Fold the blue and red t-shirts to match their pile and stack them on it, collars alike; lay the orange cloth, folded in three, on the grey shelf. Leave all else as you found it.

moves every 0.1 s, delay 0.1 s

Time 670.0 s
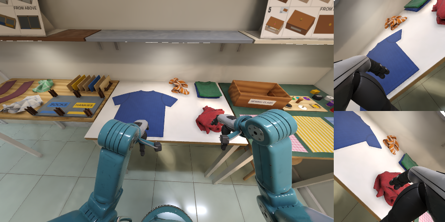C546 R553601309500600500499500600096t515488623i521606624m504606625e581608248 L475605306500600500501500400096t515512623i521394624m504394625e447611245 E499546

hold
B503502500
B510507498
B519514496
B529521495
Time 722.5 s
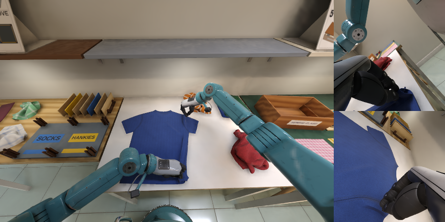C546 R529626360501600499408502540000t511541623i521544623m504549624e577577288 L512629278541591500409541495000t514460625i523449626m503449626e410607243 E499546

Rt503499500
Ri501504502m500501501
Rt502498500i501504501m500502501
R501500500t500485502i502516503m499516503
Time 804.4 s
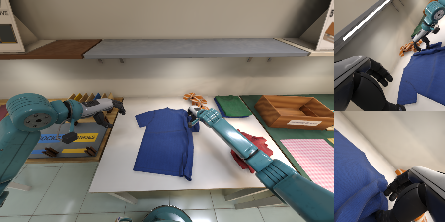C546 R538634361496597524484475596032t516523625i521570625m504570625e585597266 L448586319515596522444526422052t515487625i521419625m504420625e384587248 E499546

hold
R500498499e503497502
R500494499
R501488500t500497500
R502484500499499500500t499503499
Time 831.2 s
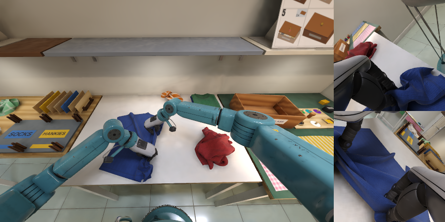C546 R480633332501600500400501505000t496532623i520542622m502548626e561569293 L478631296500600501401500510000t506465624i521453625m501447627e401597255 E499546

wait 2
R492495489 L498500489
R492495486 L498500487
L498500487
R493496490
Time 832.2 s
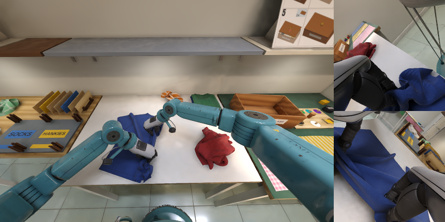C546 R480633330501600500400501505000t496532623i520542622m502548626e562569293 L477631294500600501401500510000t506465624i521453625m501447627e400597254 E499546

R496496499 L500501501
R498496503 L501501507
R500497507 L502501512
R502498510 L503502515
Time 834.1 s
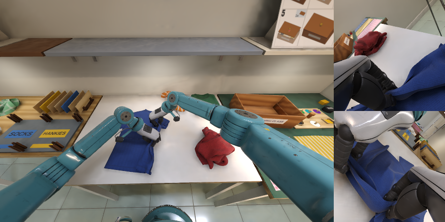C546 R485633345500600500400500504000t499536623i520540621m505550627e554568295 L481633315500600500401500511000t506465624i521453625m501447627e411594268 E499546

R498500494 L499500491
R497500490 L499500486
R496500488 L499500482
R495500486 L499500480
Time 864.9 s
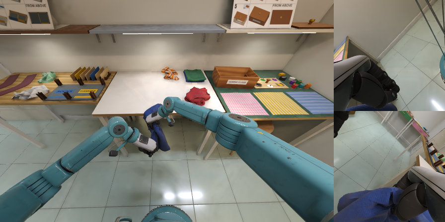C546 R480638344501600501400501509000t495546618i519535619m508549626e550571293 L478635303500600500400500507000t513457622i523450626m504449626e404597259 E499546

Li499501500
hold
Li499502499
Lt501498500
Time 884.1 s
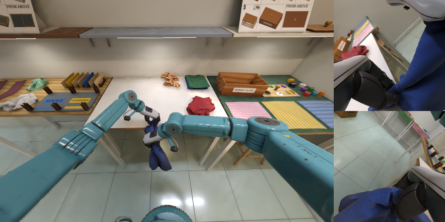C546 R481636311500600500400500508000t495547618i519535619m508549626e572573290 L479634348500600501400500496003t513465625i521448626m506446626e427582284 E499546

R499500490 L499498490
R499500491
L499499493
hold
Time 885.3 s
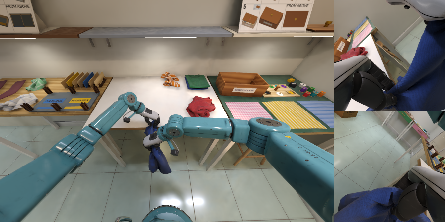C546 R481636308500600500400500508000t495547618i519535619m508549626e573573290 L479634345500600501400500496002t508465624i521450625m507446626e425584282 E499546

hold
R499500490 L499498491
R499500488 L500498489
R499499486 L500499488
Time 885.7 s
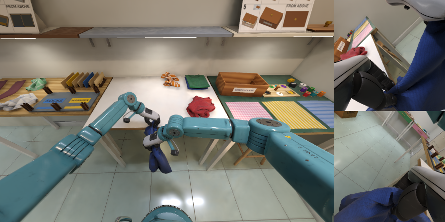C546 R481636308500600500400500508000t495547618i519535619m508549626e574573290 L479634344500600501400500496001t508464624i521450625m507446626e425585281 E499546

R499499486 L499499489
L499498490
hold
hold
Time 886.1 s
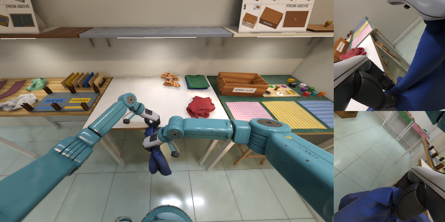C546 R481636307500600500400500508000t495547618i519535619m508549626e574574289 L479634343500600501400500496001t508464624i521450625m507446626e424585281 E499546

R499500488 L499498491
R499500487 L499498489
R499500486 L500498488
R499499486 L500498488
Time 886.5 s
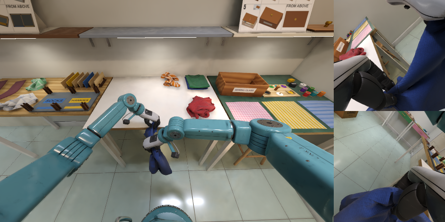C546 R482636306500600500400500508000t495547618i519535619m508549626e574574289 L479634342500600501400500496001t508464624i521450625m507446626e423586280 E499546

R499499487
hold
hold
hold
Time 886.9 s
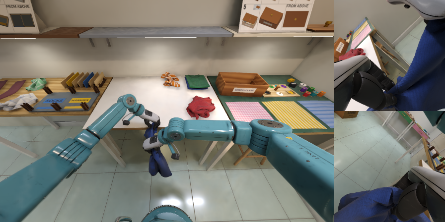C546 R482636305500600500400500508000t495547618i519535619m508549626e575574289 L479634342500600501400500496001t508464624i521450625m507446626e423587280 E499546

R498500488 L500498491
R499500487 L500498489
R499500486 L499498488
R499499486 L499498489
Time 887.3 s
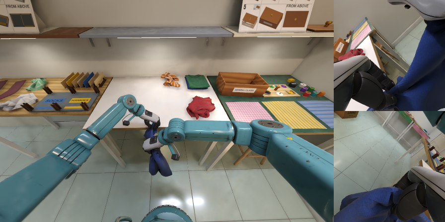C546 R482636304500600500400500508000t495547618i519535619m508549626e575574289 L479634340500600501400500496001t508464624i521450625m507446626e422587279 E499546

R499499487 L500498490
hold
hold
hold
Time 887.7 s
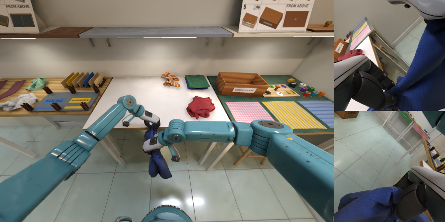C546 R482636303500600500400500508000t495547618i519535619m508549626e575574289 L479634340500600501400500496001t508465624i521450625m507446626e422588278 E499546

hold
hold
hold
hold
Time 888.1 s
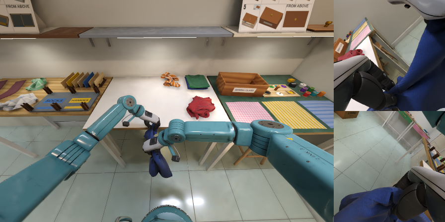C546 R482636303500600500400500508000t495547618i519535619m508549626e575574289 L479634340500600501400500496001t508465624i521450625m507446626e422588278 E499546

hold
hold
hold
hold
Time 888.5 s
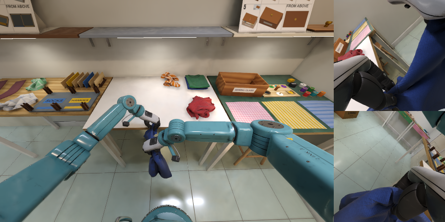C546 R482636303500600500400500508000t495547618i519535619m508549626e575574289 L479634340500600501400500496001t508464624i521450625m507446626e422588278 E499546

hold
hold
hold
hold
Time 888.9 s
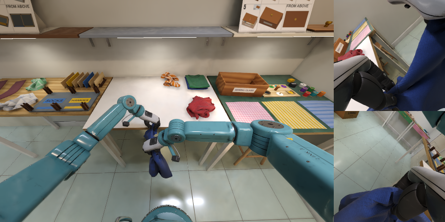C546 R482636303500600500400500508000t495547618i519535619m508549626e575574289 L479634340500600501400500496001t508464624i521450625m507446626e422588278 E499546

hold
hold
hold
hold
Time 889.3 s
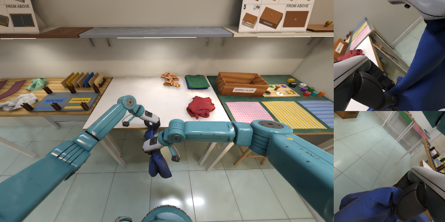C546 R482636303500600500400500508000t495547618i519535619m508549626e575574289 L479634340500600501400500496001t508464624i521450625m507446626e422588278 E499546

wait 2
R498500488 L500498491
R499500486 L500498488
R499499484 L500498486
R499499482 L500498485
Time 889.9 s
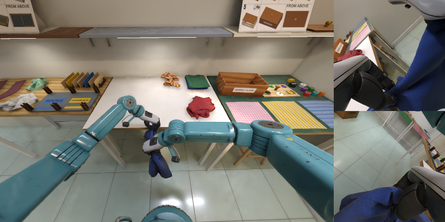C546 R482636302500600500400500508000t495547618i519535619m508549626e576575288 L479634339500600501400500496001t507464624i521450625m507446626e421588277 E499546

R499499483 L500498485
R499500485 L500498487
hold
hold
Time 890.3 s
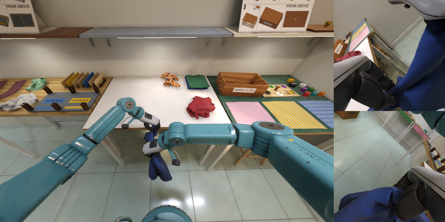C546 R482636299500600500400500508000t495547618i519535619m508549626e576576288 L479634336500600501400500496001t507465624i521450625m507446626e420589276 E499546

R499499490
hold
hold
R499499489 L500498491
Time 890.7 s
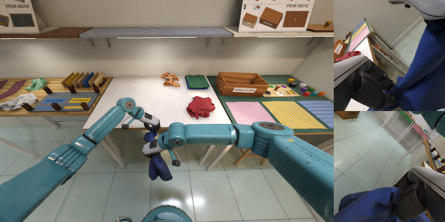C546 R482636299500600500400500508000t495547618i519535619m508549626e576575288 L479634336500600501400500496001t507465624i521450625m507446626e420589276 E499546

R499499486 L500498488
R499500484 L500498486
R499500482 L501498484
R499499483 L501498485
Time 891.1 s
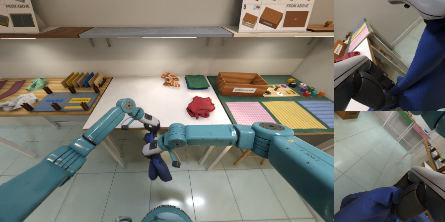C546 R482636297500600500400500508000t495547618i519535619m508549626e577576287 L479634334500600501400500496001t507465624i521450625m507446626e418591274 E499546

R499499485 L501498487
R499500487 L501498489
hold
hold
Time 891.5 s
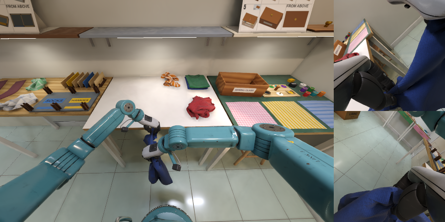C546 R482636295500600500400500508000t495547618i519535619m508549626e577577287 L480634332500600502400500496001t507465624i521450625m507446626e418591274 E499546

R499499488 L500498490
R499499486 L500498487
R499499483 L501498485
R500499482 L501498484
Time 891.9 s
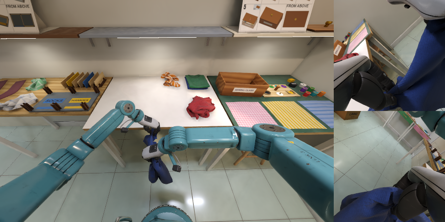C546 R482636294500600500400500508000t495547618i519535619m508549626e577577286 L480634331500600501400500496001t507465624i521450625m507446626e417592272 E499546

R500499484e501500500 L501498485
R499500486 L501498487
R499500488 L501498489
hold
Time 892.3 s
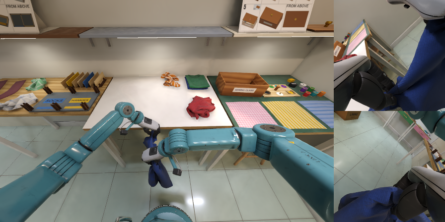C546 R482636292500600500400500508000t495547618i519535619m508549626e578577286 L480634329500600501400500496001t507465624i521450625m507446626e416593271 E499546

hold
hold
R500499488 L501498490
R500499486 L501498488
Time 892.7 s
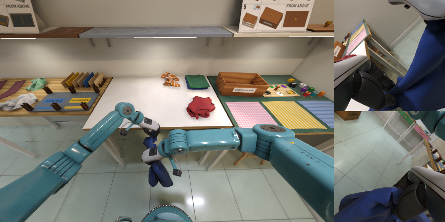C546 R482636291500600500400500508000t495547618i519535619m508549626e578577286 L480634328500600501400500496001t507465624i521450625m507446626e416593271 E499546

R500499484 L501498485
R499499483 L501498484
R499499483 L501498484e494500496
R499500485 L502498486
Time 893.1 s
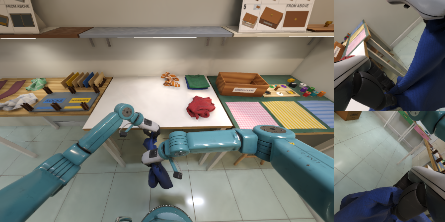C546 R483636289500600500400500508000t495547618i519535619m508549626e578578286 L480634325500600501400500496001t507465624i521451625m507446626e414593269 E499546

R500500489
R500500492
L501497495
hold
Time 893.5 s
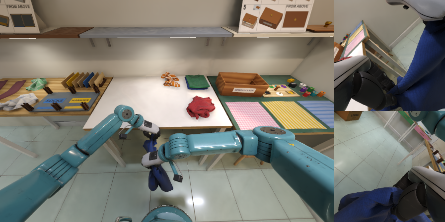C546 R483636288500600500400500508000t495547618i519535619m508549626e578578286 L480635324500600501400500496001t507465624i521451625m507446626e413593269 E499546

hold
R499499491 L501497494
R499499488 L501497491
R500499486 L501497489
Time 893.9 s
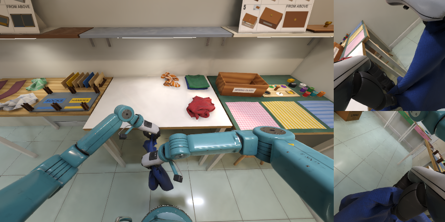C546 R483636287500600500400500508000t495547618i519535619m508549626e578579285 L480634324500600501400500496001t507465624i521451625m507446626e413594269 E499546

R500500484 L502497486
R500499484 L502497486
R499499485 L502497486
L502497487
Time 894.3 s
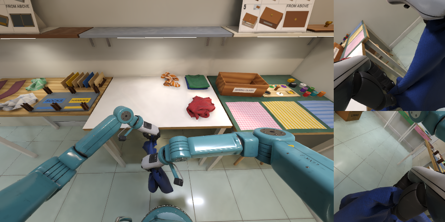C546 R483636285500600500400500508000t495547618i519535619m508549626e579579284 L480634322500600502400500495001t506465624i521451625m507447626e412594267 E499546

hold
R499499488
hold
hold
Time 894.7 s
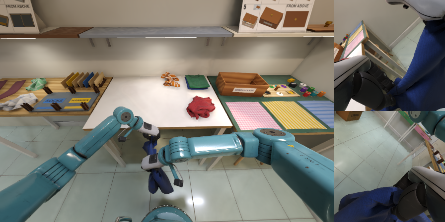C546 R483636285500600500400500508000t495547618i519535619m508549626e579579284 L480634321500600502400500495000t505465624i521452625m507447626e412594267 E499546

hold
hold
hold
hold
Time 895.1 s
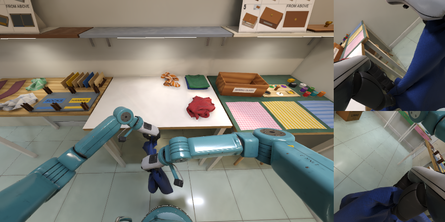C546 R483636284500600500400500508000t495547618i519535619m508549626e579580284 L480635321500600502400500495000t505465624i521452625m507447626e412594267 E499546

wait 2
R499499490 L502497491
R499499492 L502498493
R499499494 L501498495
R498500495 L501498496
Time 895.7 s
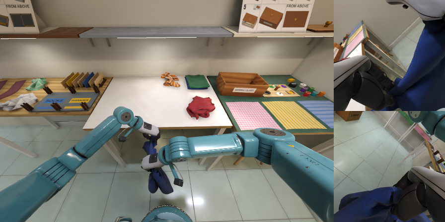C546 R483636285500600500400500508000t495547618i519535619m508549626e579579285 L480635322500600501400500496000t505465624i521452625m507447626e412594267 E499546

R498500495 L501498497
R499499494
R499499494 L501498496
hold
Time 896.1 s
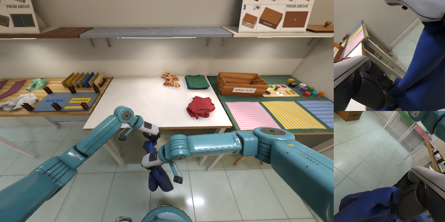C546 R483636287500600500400500508000t495547618i519535619m508549626e579579285 L480635323500600501400500496000t505465624i521452625m507447626e413594268 E499546

hold
R499499492
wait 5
R500501492 L502500495
R500502492 L502502495
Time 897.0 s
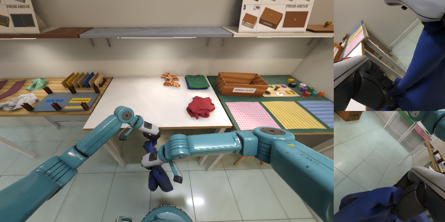C546 R483636287500600500400500508000t495547618i519535619m508549626e579579285 L480635323500600501400500496000t505465624i521452625m507447626e413594268 E499546

R501504492 L503504495
R501504493 L503505496
R501504493 L503505496
R501503492 L502504495
